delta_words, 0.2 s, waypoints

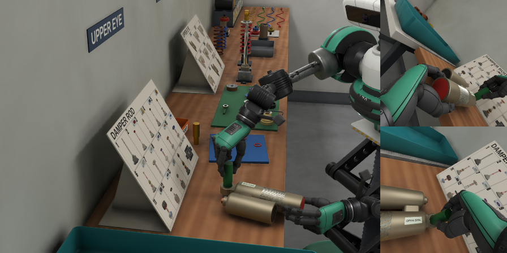R 105 682 1257, -4 100 -1, -85 -4 -53, 9, tips 17 32 124, 15 66 125, 7 46 63, -10 43 56, -22 42 51. L 268 743 1170, -90 4 44, 44 1 90, 48, tips 16 -12 125, 25 -76 125, 7 -74 126, -10 -43 56, -22 -42 51. Base. Camera 767, 0 40 92, 100 0 0

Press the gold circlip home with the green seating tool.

R right 8 up 20 away 17 tipaway 1 tipright 1 close 9t500519494i503479493m500500499r500499500l500500500 L left 3 down 1 away 1 cw 1 close 15t505456487i497524493m499518494r500500500l501501501 B500500500
